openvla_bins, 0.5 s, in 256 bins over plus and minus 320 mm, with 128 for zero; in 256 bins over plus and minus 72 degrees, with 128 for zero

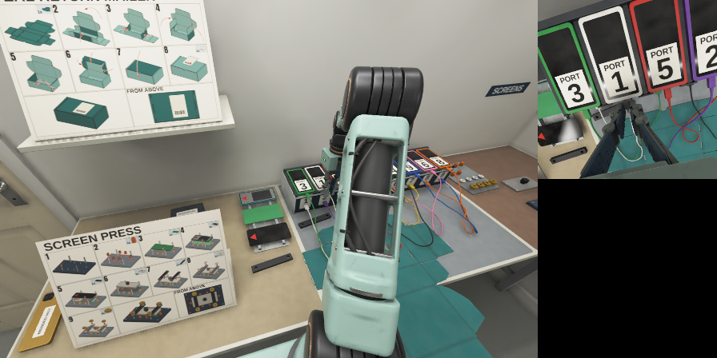R 234 43 831, 0 77 64, 97 -16 19, 11. Base. Camera 699, 0 -76 -65

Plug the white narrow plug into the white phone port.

128 129 127 128 128 128 53 128 128 128
